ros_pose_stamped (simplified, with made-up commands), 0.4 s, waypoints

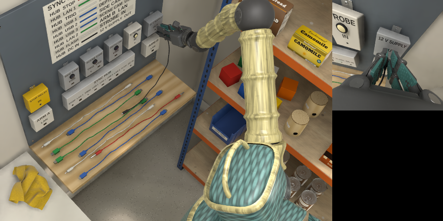R 825 -656 321, 89 -8 -44, -7 -100 3, 10. Base. Camera 41 466 1696, 30 -48 -82, -76 -65 11
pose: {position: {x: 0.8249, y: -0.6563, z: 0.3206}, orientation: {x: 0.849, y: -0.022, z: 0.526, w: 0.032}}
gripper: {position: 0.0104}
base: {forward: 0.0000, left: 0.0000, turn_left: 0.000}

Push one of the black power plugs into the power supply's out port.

pose: {position: {x: 0.8341, y: -0.6588, z: 0.3126}, orientation: {x: 0.849, y: -0.024, z: 0.528, w: 0.029}}
gripper: {position: 0.0001}
base: {forward: -0.0001, left: 0.0000, turn_left: 0.000}
